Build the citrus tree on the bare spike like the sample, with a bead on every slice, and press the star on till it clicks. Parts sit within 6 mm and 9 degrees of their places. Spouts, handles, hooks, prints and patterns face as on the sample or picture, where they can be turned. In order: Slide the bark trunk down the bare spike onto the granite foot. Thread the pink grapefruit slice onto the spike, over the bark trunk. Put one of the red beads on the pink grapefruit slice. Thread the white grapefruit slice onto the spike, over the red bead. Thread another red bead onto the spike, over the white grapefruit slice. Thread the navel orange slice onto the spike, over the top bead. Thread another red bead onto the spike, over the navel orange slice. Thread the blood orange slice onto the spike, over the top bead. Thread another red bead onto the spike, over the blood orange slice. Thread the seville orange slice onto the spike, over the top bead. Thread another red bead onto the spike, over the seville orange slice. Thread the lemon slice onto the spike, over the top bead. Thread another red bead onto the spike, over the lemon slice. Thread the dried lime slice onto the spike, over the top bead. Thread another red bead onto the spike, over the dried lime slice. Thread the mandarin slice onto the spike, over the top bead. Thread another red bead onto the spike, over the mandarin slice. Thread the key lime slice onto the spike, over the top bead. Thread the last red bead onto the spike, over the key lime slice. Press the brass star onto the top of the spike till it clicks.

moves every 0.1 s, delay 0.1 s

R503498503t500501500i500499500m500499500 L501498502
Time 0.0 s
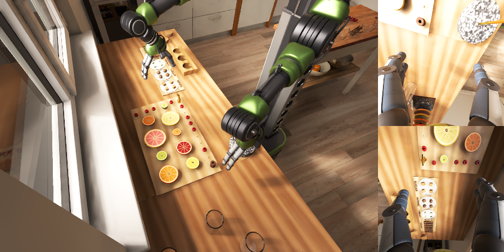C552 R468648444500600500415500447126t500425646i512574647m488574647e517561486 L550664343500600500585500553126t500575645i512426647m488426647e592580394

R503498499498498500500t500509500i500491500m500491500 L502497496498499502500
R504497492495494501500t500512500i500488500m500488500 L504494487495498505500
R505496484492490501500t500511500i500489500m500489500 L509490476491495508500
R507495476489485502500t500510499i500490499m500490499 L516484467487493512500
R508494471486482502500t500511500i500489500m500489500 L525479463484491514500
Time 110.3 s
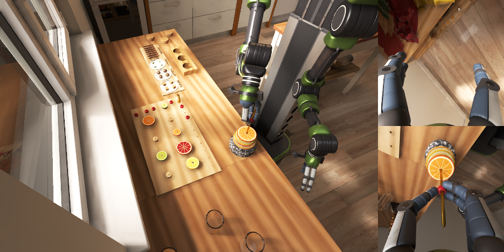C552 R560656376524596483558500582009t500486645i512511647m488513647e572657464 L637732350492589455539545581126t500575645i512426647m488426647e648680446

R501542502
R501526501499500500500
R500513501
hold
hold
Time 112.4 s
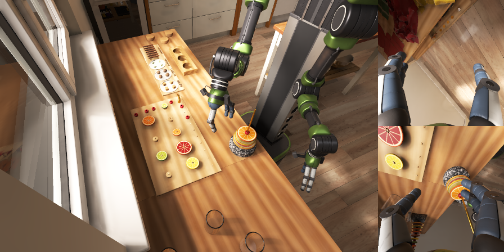C552 R531659377520597483567499574084t500449646i512550647m488550647e560654465 L637732350492589455539545581126t500575645i512426647m488426647e648680446

R434513487504510505500
R441527489503508505500
R449539491502506504500
R460548495
R470550497
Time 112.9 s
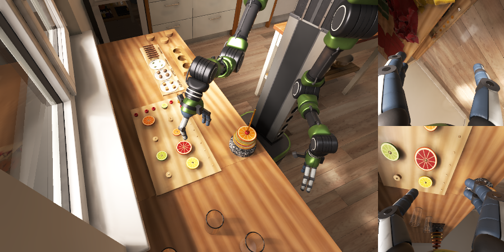C552 R506665372513598487575499566091t500446645i512554647m488553647e551645460 L637732350492589455539545581126t500575645i512426647m488426647e648680446

R479547499
R485540500
R490531501
R492522501
R495513501
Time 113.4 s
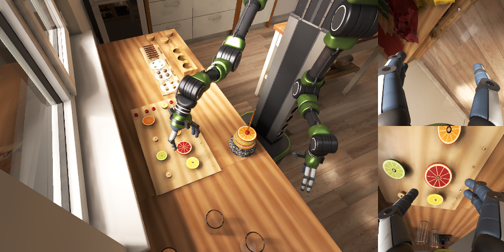C552 R497684371511598487576500565091t500445645i512554647m488553647e548645462 L637732350492589455539545581126t500575645i512426647m488426647e648680446

hold
hold
R500500502
hold
hold
hold
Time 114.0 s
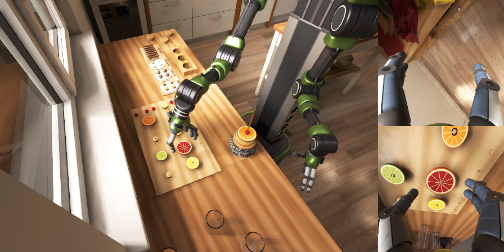C552 R496686371511598487576500565091t500445645i512554647m488553647e548645462 L637732350492589455539545581126t500575645i512426647m488426647e648680446

R501509502500501500500t500506500i500496500m500495500
R501519502
R501523502i500496500m500495500
R500520501t500506500i500496500m500495500
R500512501t500506500i500496500m500495500
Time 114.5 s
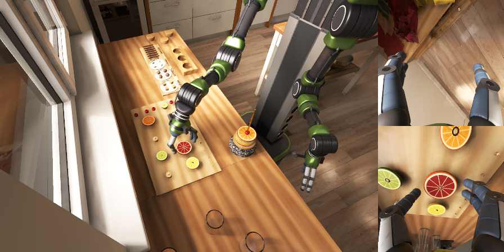C552 R496692371511599487577500564080t500452645i512550647m488548647e548646463 L637732350492589455539545581126t500575645i512426647m488426647e648680446

Ri500496500m500495500
Rt500505500i500495500m500495500
Rt500505500i500495500m500495500
Rt500505500i500495500m500495500
Rt500505500i500495500m500495500
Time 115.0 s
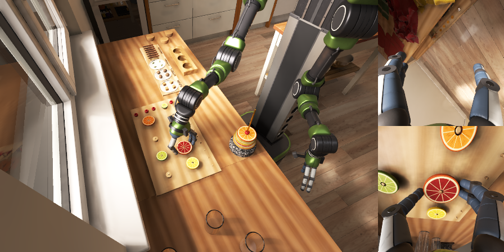C552 R495694371511599487577500564067t500458645i512544647m488542647e548647463 L637732350492589455539545581126t500575645i512426647m488426647e648680446

Rt500499500i500495500m500499500
Rt500499500i500495500m500501500
Rt500503500i500499500m500498500
R501497502t500507500i500499500m500496500
R501487502
R503473502i500497500
R512458502500498500500
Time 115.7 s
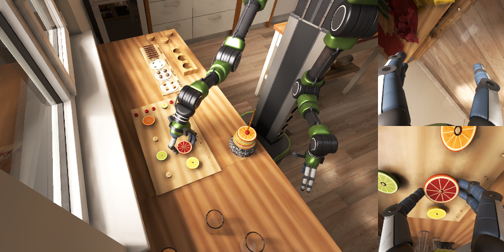C552 R496693371511599487577500564064t500460646i512541647m488541647e548647463 L637732350492589455539545581126t500575645i512426647m488426647e648680446

R524447503500496500500
R537443504500494500500
R545442505500493500500
R551443505500492500500
R552444506500492499500
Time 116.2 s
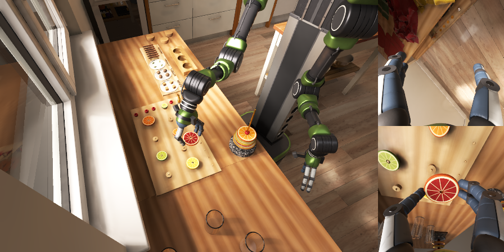C552 R504675371511598487574501567063t500461646i512541647m488541647e551648462 L637732350492589455539545581126t500575645i512426647m488426647e648680446

R554444506500492499500
R554444506500492499500
R554444505501492500500
R554445505501491500500
R555448505501492500500
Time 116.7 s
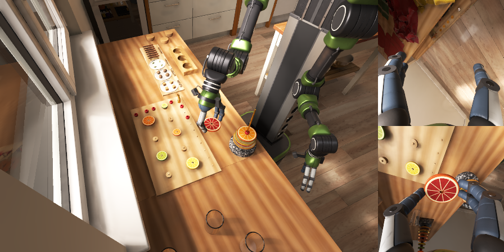C552 R527652373513598488566501575063t500461646i512541647m488541647e559646457 L637732350492589455539545581126t500575645i512426647m488426647e648680446

R557453506500493500500
R559461506500494499500
R559470506500495499500
R554480506
R547488506
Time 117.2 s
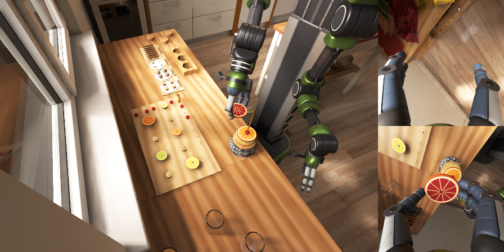C552 R546637375514598489559501581063t500461646i512541647m488541647e566644453 L637732350492589455539545581126t500575645i512426647m488426647e648680446

R537494505
R527498504
R516499503
hold
R504499502500499500500
